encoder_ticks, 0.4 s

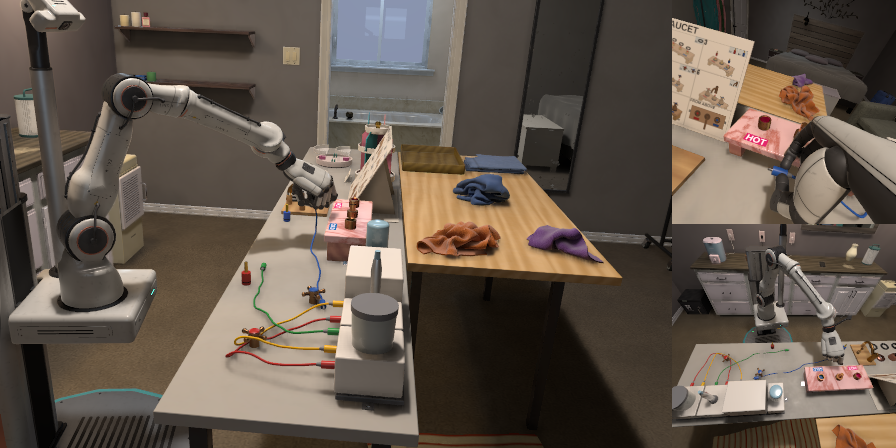R joints -31 15 101 -37 32 65, 657 348 94, 8 34 -94, 97 -23 0, 0, tips 25 50 155, 27 79 156, 9 64 89, -14 61 80, -31 60 72. Torso joints 350. Base. Camera 547 -1403 672, 9 94 -34, 100 -8 4
1690,2217,3192,1625,2408,2788,0,25,50,155,27,79,156,9,64,89,-14,61,80,-31,60,72,350,0,0,2048

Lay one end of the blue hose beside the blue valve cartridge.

1635,2287,3162,1736,2322,2676,0,27,67,146,29,65,148,9,64,89,-14,62,79,-31,59,72,350,0,0,2048
